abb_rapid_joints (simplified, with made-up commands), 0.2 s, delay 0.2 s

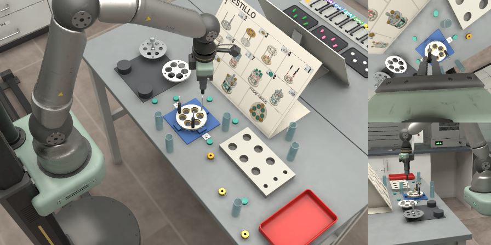R joints 13 17 0 108 0 55 22, 492 -102 1012, 0 0 -100, -57 -82 0, 10. Torso joints 505. Base. Camera -67 -767 2004, 35 47 -81, 81 -59 0
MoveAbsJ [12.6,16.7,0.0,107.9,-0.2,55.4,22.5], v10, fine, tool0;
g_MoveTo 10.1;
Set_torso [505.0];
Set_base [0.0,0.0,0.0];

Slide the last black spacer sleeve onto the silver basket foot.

MoveAbsJ [12.5,18.7,-0.1,109.8,-0.2,51.6,22.5], v100, fine, tool0;
g_MoveTo 7.1;
Set_base [0.0,0.1,0.0];
